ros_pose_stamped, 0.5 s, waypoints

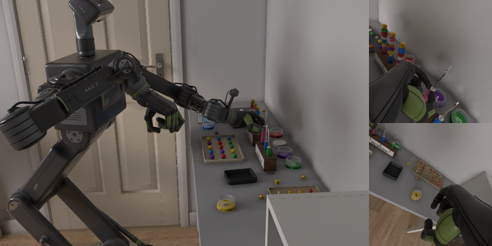R 390 -286 238, 0 1 -100, 99 16 0, 13, tips 17 27 106, 18 67 107, 7 44 74, -10 40 66, -21 39 60. L 650 138 106, 82 -15 -55, -19 -98 -2, 2, tips 18 -34 106, 19 -57 108, 7 -44 66, -10 -42 59, -21 -41 54. Base. Camera 729 -1329 660, -24 91 -34, 97 25 -4
right_pose: {position: {x: 0.3904, y: -0.2865, z: 0.2383}, orientation: {x: -0.649, y: -0.761, z: -0.004, w: 0.002}}
right_gripper: {position: 0.0129}
right_thumb: {thumb_x: 0.0172, thumb_y: 0.0272, thumb_z: 0.1065}
right_index: {index_x: 0.0175, index_y: 0.0666, index_z: 0.1075}
right_middle: {middle_x: 0.0066, middle_y: 0.0437, middle_z: 0.0740}
right_ring: {ring_x: -0.0096, ring_y: 0.0400, ring_z: 0.0659}
right_little: {little_x: -0.0214, little_y: 0.0385, little_z: 0.0599}
left_pose: {position: {x: 0.6498, y: 0.1377, z: 0.1064}, orientation: {x: 0.875, y: -0.086, z: 0.475, w: 0.038}}
left_gripper: {position: 0.0023}
left_thumb: {thumb_x: 0.0183, thumb_y: -0.0337, thumb_z: 0.1063}
left_index: {index_x: 0.0190, index_y: -0.0574, index_z: 0.1082}
left_middle: {middle_x: 0.0065, middle_y: -0.0444, middle_z: 0.0659}
left_ring: {ring_x: -0.0099, ring_y: -0.0420, ring_z: 0.0590}
left_little: {little_x: -0.0213, little_y: -0.0407, little_z: 0.0535}
base: {forward: 0.0000, left: 0.0000, turn_left: 0.000}

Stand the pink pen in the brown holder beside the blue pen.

right_pose: {position: {x: 0.3904, y: -0.2864, z: 0.2383}, orientation: {x: -0.649, y: -0.761, z: -0.004, w: 0.001}}
right_gripper: {position: 0.0131}
right_thumb: {thumb_x: 0.0171, thumb_y: 0.0266, thumb_z: 0.1064}
right_index: {index_x: 0.0175, index_y: 0.0666, index_z: 0.1074}
right_middle: {middle_x: 0.0066, middle_y: 0.0438, middle_z: 0.0736}
right_ring: {ring_x: -0.0096, ring_y: 0.0406, ring_z: 0.0654}
right_little: {little_x: -0.0213, little_y: 0.0386, little_z: 0.0599}
left_pose: {position: {x: 0.6437, y: 0.1392, z: 0.0895}, orientation: {x: 0.875, y: -0.086, z: 0.475, w: 0.037}}
left_gripper: {position: 0.0000}
left_thumb: {thumb_x: 0.0184, thumb_y: -0.0357, thumb_z: 0.1053}
left_index: {index_x: 0.0188, index_y: -0.0540, index_z: 0.1060}
left_middle: {middle_x: 0.0066, middle_y: -0.0444, middle_z: 0.0660}
left_ring: {ring_x: -0.0100, ring_y: -0.0421, ring_z: 0.0588}
left_little: {little_x: -0.0209, little_y: -0.0406, little_z: 0.0531}
base: {forward: 0.0001, left: -0.0001, turn_left: 0.000}
